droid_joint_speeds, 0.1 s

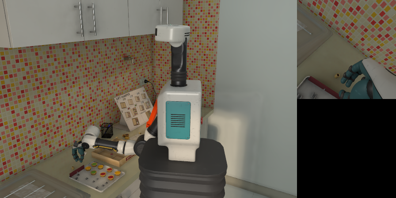R joints 25 -3 73 -20 -61 27, 588 -252 77, 4 -2 -100, 92 -39 4, 12, tips 15 33 124, 23 61 125, 6 60 125, -10 40 66, -21 39 59. Torso joints 438. Base. Camera -67 1010 860, 17 -94 -29, -98 -17 -2

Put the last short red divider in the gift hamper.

[0.00, 0.00, 0.00, 0.00, 0.00, 0.00, 0.87, 0.000, 0.000, 0.000, 0.000, 0.000, 0.000, 0.000, 0.000, 0.000, 0.000, 0.000, 0.000, 0.000, 0.000, 0.000, 0.000, 0.000, 0.000, 0.00]
